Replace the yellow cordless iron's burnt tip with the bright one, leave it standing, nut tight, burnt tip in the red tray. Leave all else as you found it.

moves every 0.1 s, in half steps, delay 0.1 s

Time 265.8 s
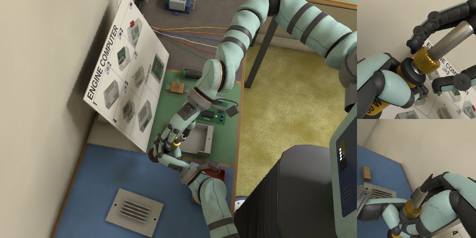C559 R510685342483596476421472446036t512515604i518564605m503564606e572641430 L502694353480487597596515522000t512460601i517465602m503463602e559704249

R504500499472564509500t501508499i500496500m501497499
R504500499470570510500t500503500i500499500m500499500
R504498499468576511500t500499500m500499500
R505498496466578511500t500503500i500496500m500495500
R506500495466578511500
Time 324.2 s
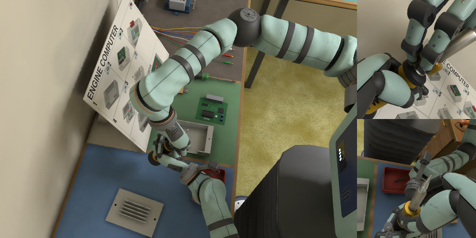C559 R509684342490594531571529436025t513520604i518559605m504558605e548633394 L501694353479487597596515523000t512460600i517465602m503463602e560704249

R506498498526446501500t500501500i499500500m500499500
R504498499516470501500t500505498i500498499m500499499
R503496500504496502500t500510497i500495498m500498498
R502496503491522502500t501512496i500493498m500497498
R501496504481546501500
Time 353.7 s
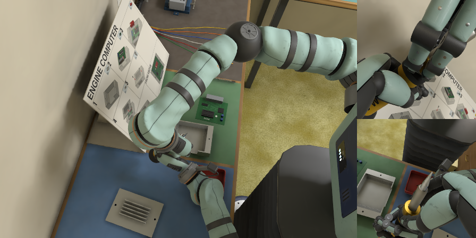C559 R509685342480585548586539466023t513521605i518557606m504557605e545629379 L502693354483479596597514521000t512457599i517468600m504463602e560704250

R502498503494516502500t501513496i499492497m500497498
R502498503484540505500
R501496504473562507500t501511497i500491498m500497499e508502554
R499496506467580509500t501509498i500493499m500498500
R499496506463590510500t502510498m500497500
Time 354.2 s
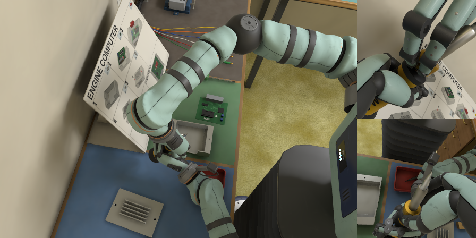C559 R508685342492591541567536435020t512523604i518556605m503556604e546629385 L502693354483479596597514521000t512457599i517468600m504463602e560704250

R500496507460594510500t502512497i499492498
R502496506458594511500t503514496i499491497m500496499
R502496506458594511500e556514603
R503496508460594510500
R505498506461590511500
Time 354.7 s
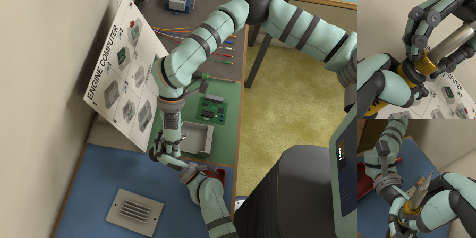C559 R508685343503600505485505401019t512523604i517555605m503555605e557633413 L502693354483479596597514520000t512457599i517468600m504463602e560704250

R505498504466578511500
R506500501473562507500
R504498499479548505500
R506498498481540504500t501511497i500492498m500497499
R506500498482538503500t501509498i500493498m500498499
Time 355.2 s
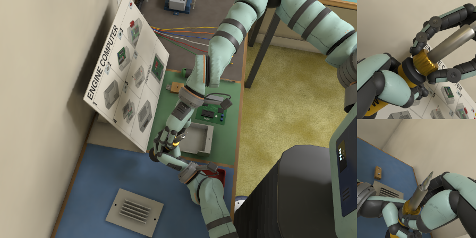C559 R508685343490597479431479431019t513523604i517556605m503555605e569630426 L502693354483479596597514520000t512457599i517468600m504463602e559704250

R504500499482540503500
R506500501481546504500t502511497i500492498m500497499
R506500501479552505500t503513497i499491498m500496499
R504500499476560508500
R505500496473566507500i499490497
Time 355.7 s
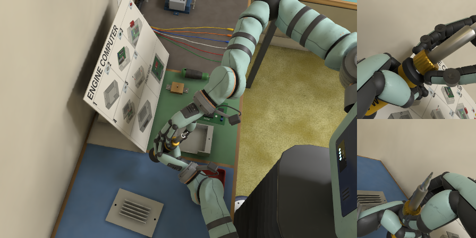C559 R509685343475592469410466472020t512523604i518556606m503556605e573644430 L502693354483479596597514520000t512457599i517468600m504463602e560705250

R505500496472570509500
R506500498472572509500
R505500496472570509500
R505500494472570509500t502510497i500493498m500498499
R506500495475562506500t501504499i500497499m500499500e507618398
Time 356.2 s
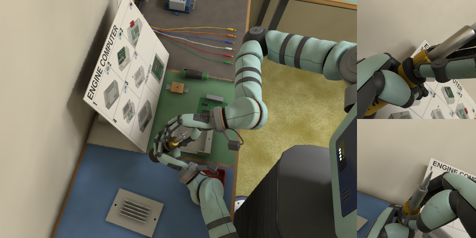C559 R509685343447579470418461542019t512523604i518555605m503555605e571670419 L502693354483480596597514520000t512457599i517468600m504463602e560704250

R505500496479550505500t500499500i500501500m500501500e523610396
R505500496490532503500t500499500i500501500m500501500
Rt500499500i500502500m500502500
Rt500498500i500502500m500503500
Rt501495500i500506500m500505500
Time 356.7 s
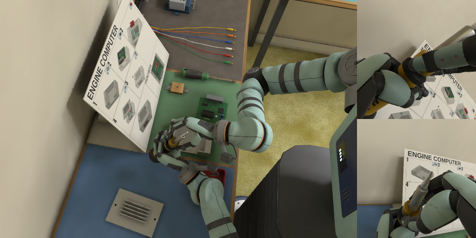C559 R509685343437574479437466570024t512521604i518557605m503557605e574693399 L502693354483480596597514520000t512457599i517468600m504463602e560704250

Rt501494500i500507500m500506500
Ri500505500
hold
R502496499504494502500
R502496499517478503500m500501500 L503494500502502503500
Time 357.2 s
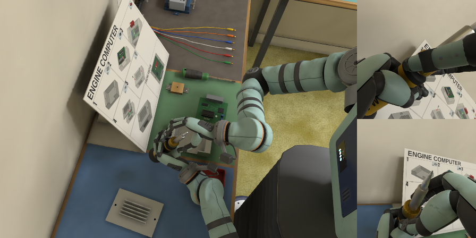C559 R509685342437574479437465569036t513515604i518564606m503563605e574693399 L502693354483479596597514520000t512457599i517468600m504463602e560704250

R500496500529458499500 L501494502505502504500
R500494503534438495500e486386602 L501494502506502505500
R500494503530436490500 L501492502
R502494503517462493500 L503494500502500503500
hold
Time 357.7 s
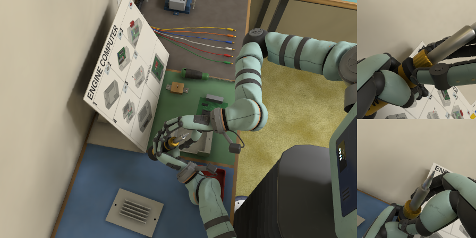C559 R509685343450582474414455525037t513515604i518564606m503564605e571672418 L502692354485475596597517520000t512457599i517468600m504463602e558704251

hold
hold
R499496498515466494500
R498496497532434489500e505394551
R498496501535426487500
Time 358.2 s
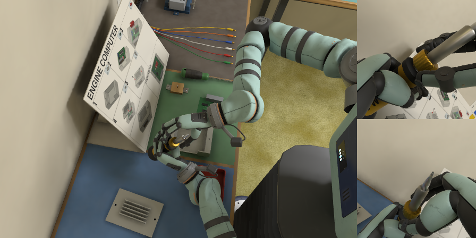C559 R509685342458586472410457504037t513515604i518564606m503564605e572665423 L502692354485474595596517520000t512457599i517468600m504463602e558704251

R500494500532430486500
R499492498529436489500
R498492497526442491500
R498492497521448492500
R499494496521454492500
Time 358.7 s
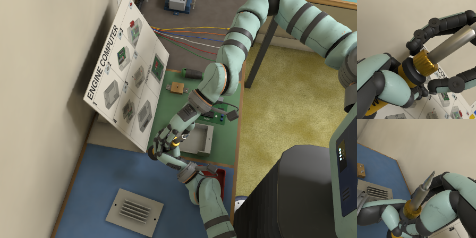C559 R509685343483597481423475441037t513515604i518564606m503564605e571638428 L502692354485474595596517520000t512457599i517468600m504463602e558704251

R500494497521456492500 L502496499
R500496497521454492500
R499496496528440491500
R500498493536424488500t500502500i500498500m500498500
R503496490540412483500t500505500i500497500m501499500
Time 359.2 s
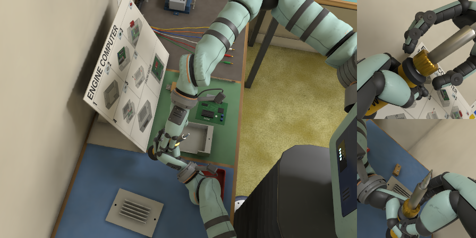C559 R508685343496600500462498408037t513515604i518564606m503564605e564627421 L502692354485474595596517520000t512457599i517468600m504463602e558704251

R504496489544404482500t500502500i500498500m500498500
R506496488545402484500m500499500
R507498490545402484500t500502500i500497500m500498500 Li497521484
R507500492548404484500t500504500i500494500m500495500e461486377
R508500494546408485500t500505500
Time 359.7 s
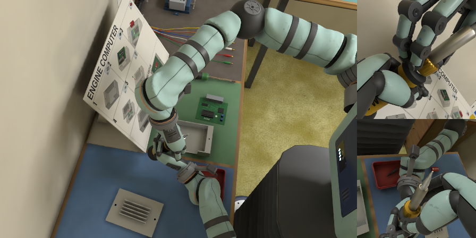C559 R509685342494592538551536422030t513518605i518560606m503562605e549628396 L502692354485474595596517520000t512457599i517468601m504463602e558704251

R508498497536424488500t500505500i500495500m500495500
R506498498528444491500t500501500i500498500m501500500
R503498500516470495500t500505499i500495499m500499500
R504498502504494499500t500509497i499493497m500498499
R502498503492518506500t500506498i499495498m500499499
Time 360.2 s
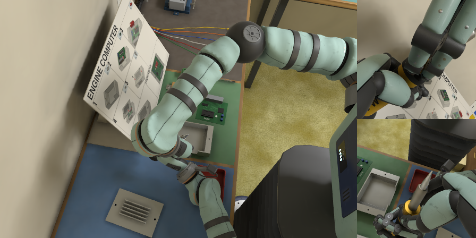C559 R509685342477582553584544469022t513522604i518556606m504557605e545626376 L502692354485474595596517520000t512457599i517468601m504463602e558703251

R500496503482540509500i500495499m500498500
R500494503471562511500t501506499m500498500
R499496506462580513500t501507499i500493499m500497500
R500496507458588514500t502509498i499492498m500497499e527508600
R500494507456592515500t502510498
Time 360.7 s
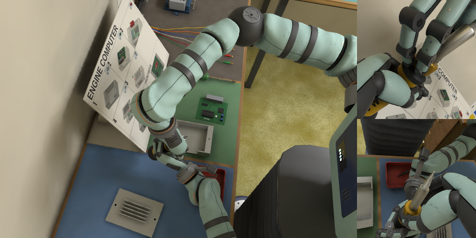C559 R508685342494592539550537421020t512523604i518555606m503557605e547627389 L502692354485474595597517520000t512457599i517468601m504463602e558703251

R500496507457592517500t502512497i499492497m500496498
R502496506457592517500t502513497i499491497
R502496506457590517500e556502586
R502498506459586515500m500497499
R504498505467570512500
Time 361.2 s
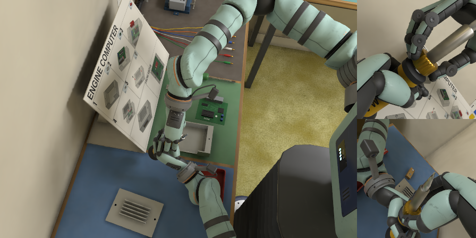C559 R508685343497600502465501406019t513523604i518555605m503556604e561628417 L502692354485474596597517519000t512457599i517468601m504463602e558703251

R504496502473554510500
R506498501478544507500
R507500500482538506500
R506500498482538506500
R504500499480542507500
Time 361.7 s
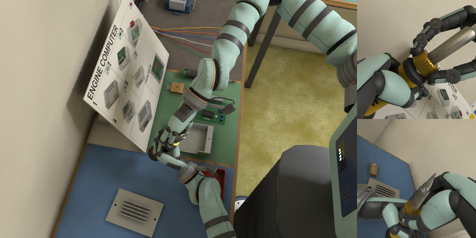C559 R509685343485597483428478435019t512523604i518555605m503556604e569627426 L502692354485474595597517520000t512457599i517468601m504463602e558704251

R504500499479548508500
R504500499474554509500
R504500499471562511500
R504500499470566513500
R506500498468568511500
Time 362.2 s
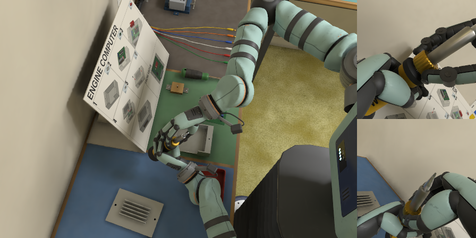C559 R509685343465590472409460486019t512523604i518555605m503556604e572647428 L502692354485474595596517520000t512457599i517468601m504463602e558704251

R506500498468570511500
R505500496468572511500
R505500494470568513500t502510498i500493498m500498500
R505500494474560512500t501503499i500498499m500499500e515620399
R506500495479550508500t500499500i500501500m500501500e528608400
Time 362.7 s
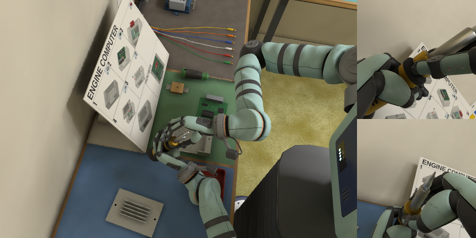C559 R509685343439576478427457554020t512523604i518555605m503556605e569677412 L502692354485474595596517520000t512457599i517468601m504464602e558704251

R506500498490528503500t500499500i500502500m500502500e522564436
R504500499498510501500t500499500i500502500m500503500
Rt500498500i500502500m500503500
R502500499t500494500i500506500m500506500
Rt501493500i500507500
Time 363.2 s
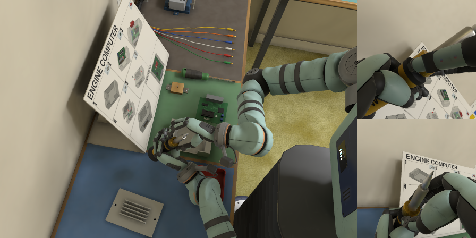C559 R509685343433573484440460569025t512520604i518558605m503559605e574693398 L502692354485474595596517520000t512457599i517468601m504464602e558703251

Rt501495500
hold
R502496499502496499500m500501501
R502494499508476497500
R503494500518456494500e484422586
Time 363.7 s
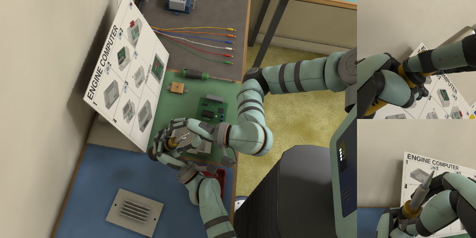C559 R509685342435574482437460566037t513515604i518564605m503564605e574692399 L502692354485474595596517520000t512457599i517468601m504464602e558703251

R501494502528438491500
R500494503533426488500
R501496502535422487500
R500494500535422487500e509374566
R499492498535424487500
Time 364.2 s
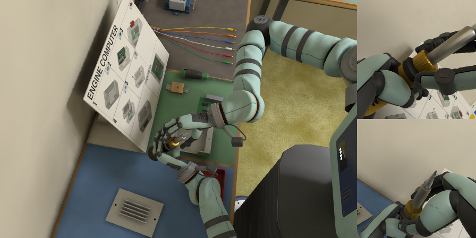C559 R509686342458586471410457503037t513514604i518564605m503564606e572664423 L502692354485474595596517520000t512457599i517468601m504464602e558703251

R499492498533428488500
R498492497529436489500
R498492497526442491500
R499492498522450493500
R499494498520456493500
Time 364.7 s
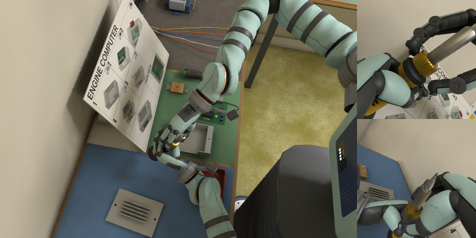C559 R509685342483596480425474440037t513514604i518564605m503564606e571637428 L502692354485474595596517520000t512457599i517468601m504464602e558704251

R499494498520458493500
R499494496522456493500
R501496494528442491500
R501498492535426487500t500502500i500497500m500498500
R503498490541412485500t500505499m500498499
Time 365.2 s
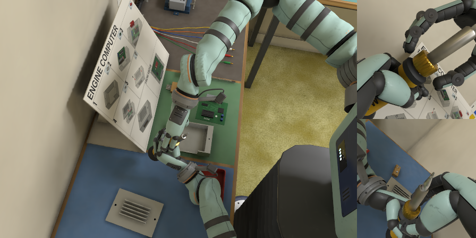C559 R509685343496600499461497408037t513514604i518564605m503564606e565626421 L502692354485474595596517520000t512457599i517468601m504464602e558704251

R504496489544404485500t500502500i500498500m500498500
R504496489545400484500t500506499i500496499m500497499
R506498491546400485500t500501500i500497500m500498500e448486379
R508498491546402485500t500503500i500495500m500495500
R508498494545408487500t500503500
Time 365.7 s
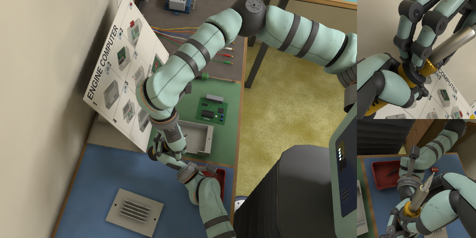C559 R509685342494593537551535421028t513519604i518559605m503560605e549626396 L502692354485474595596517520000t512457599i517468601m504464602e558704251

R508500497539424489500i500496500m500495500
R506498498530444493500t499500500i500499500m501500500
R504498499516470498500t500506499i500496499m500499499
Rt501514496i499492497m500497498
Rt501518494i499489496m500495498
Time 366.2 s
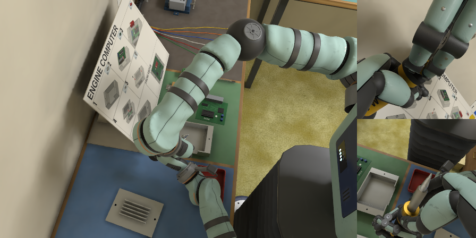C559 R509685341476582552584544469022t513521604i518556605m504556605e545625377 L502692354485474595596517520000t512457599i517468601m504464602e558703251

R504498502500502500500t501517495
R503498500492518503500t501517495i500487496m500495499
R501496502482540506500
R501496504472560509500t502517495i500488497m500496499
R499496506464576512500t503518495 Lt513475483
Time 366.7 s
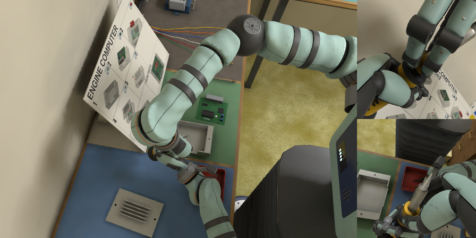C559 R509685341484586548574543448019t512523604i518554605m503554604e546625380 L502692354485474595596517520000t512457599i517468601m504464602e558703251

R499496506460586513500e526506595
R500496507458588514500
R502496506456590515500
R504496505456590515500
R505498506458588514500
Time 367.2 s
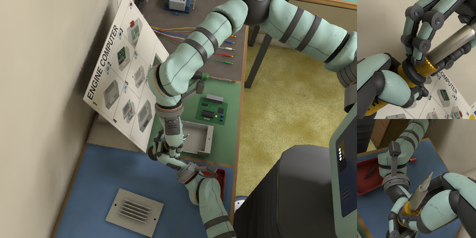C559 R509685342500599517502517401019t511523604i519554605m503554604e554627406 L502692354485474595596517520000t512457599i517468601m504464602e558703251

R505500506460584513500e552490566
R504500505466570511500t505517495m500495498 Le493496500
R504498502473556510500
R504498499479544508500
R508502497482536506500
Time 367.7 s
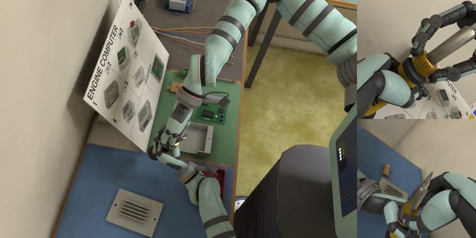C559 R509685343490599488440484422018t511523604i519555605m503554604e567623422 L502692354485474595596517520000t512457599i517468601m504464602e558703251

R506500498484534505500
R506500501484536505500
R506500501482538506500
R504500499482538506500
R502498499488524504500t507516495m501493498
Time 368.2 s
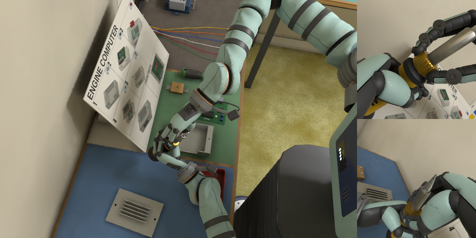C559 R509685343480595476419470450018t511524604i519553605m503556605e571632428 L502692354485474595597517520000t512457599i517468601m504464602e558703251

R502498499
hold
hold
R503498498492516503500
R504498499486530505500t508516495i498489496m500492497
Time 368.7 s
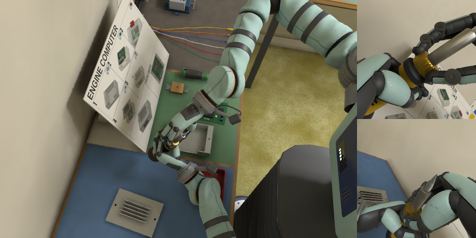C559 R509685343476594474415467458018t511524604i519553605m504556605e572637429 L502692354485474596597517520000t512457599i517468601m504464602e558703251

R504498499491522504500
R502498499
Ri498492497m501491497
hold
Rt502511497i499494498m500494498
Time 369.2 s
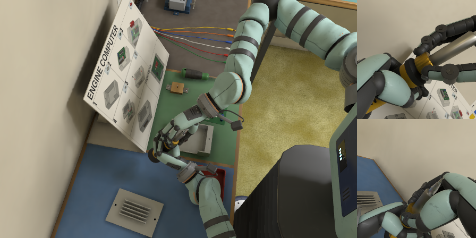C559 R509685342470591473412463471014t517526603i517550604m503556604e572644429 L502692354485475596597517520000t512457599i517468601m504464602e558703251

Rt498502500i501499500m500499500
Rt497497500i501502500m500501500
Rt497496500i501503500m500502500
Rt497496500i500503500m500503500
Rt498496500i500503500m500503500
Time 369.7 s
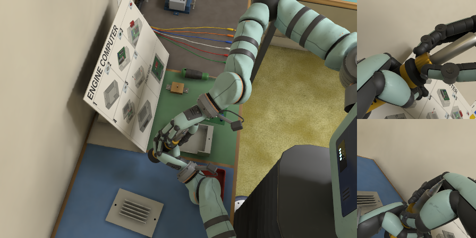C559 R509685342470591473412463471018t517524603i518553604m503557605e572644429 L502692354485474595596517520000t512457599i517468601m504464602e558703251

Rt498494500i500508500m500506500
Rt498491501i500513501m500508501
Rt498492501i499513501m500506501
Rt498495501i499506501
hold
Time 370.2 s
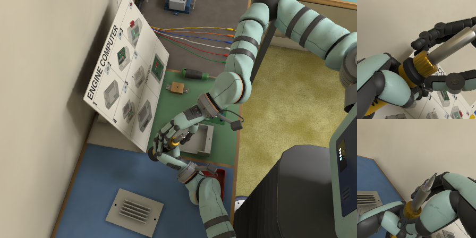C559 R509685343470592473412463471039t514514604i518567605m503566606e572644429 L502692354485474595596517520000t512457599i517468601m504464602e558703251

Rt499499500
Ri500499500
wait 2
R508480504499500498500
R514460512
R516446518499500498500
R517440520
